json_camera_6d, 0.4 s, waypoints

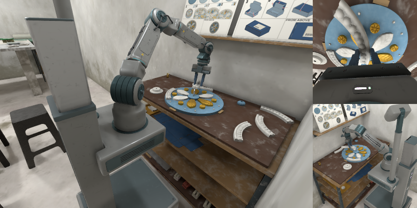R 276 -134 974, -11 93 35, 84 27 -46, 33. Base. Camera 458, 2 -87 -49
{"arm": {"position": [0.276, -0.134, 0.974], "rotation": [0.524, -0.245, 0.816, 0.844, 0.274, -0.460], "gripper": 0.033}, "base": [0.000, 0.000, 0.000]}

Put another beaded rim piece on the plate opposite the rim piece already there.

{"arm": {"position": [0.358, -0.061, 0.883], "rotation": [0.505, -0.257, 0.824, 0.857, 0.266, -0.441], "gripper": 0.023}, "base": [0.000, 0.000, 0.000]}
